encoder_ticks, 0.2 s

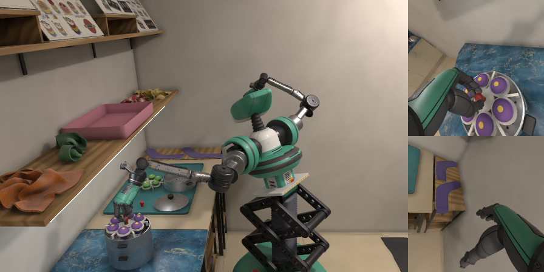R joints 46 110 19 117 111 -87 32, 418 -325 344, 1 0 -100, 100 0 1, 96, tips 15 -12 123, 21 106 124, 4 106 125, -13 107 122, -28 104 102. L joints 105 120 -67 76 60 -83 48, 193 835 184, 3 2 -100, 8 -100 -2, 12, tips 16 -32 124, 23 -59 126, 6 -59 125, -10 -43 56, -22 -42 51. Torso joints 104. Base. Camera -886 1450 885, 67 -68 -31, -73 -68 -8
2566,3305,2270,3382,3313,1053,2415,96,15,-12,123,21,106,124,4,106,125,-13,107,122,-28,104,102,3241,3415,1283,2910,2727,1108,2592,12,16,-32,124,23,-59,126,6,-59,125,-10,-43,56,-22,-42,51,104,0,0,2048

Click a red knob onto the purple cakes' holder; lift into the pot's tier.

2567,3303,2269,3382,3312,1052,2415,96,15,-12,123,21,106,124,4,106,125,-13,107,122,-28,104,102,3250,3429,1243,2929,2732,1133,2611,0,19,-52,117,21,-45,120,6,-52,122,-10,-43,55,-21,-41,52,104,0,0,2048
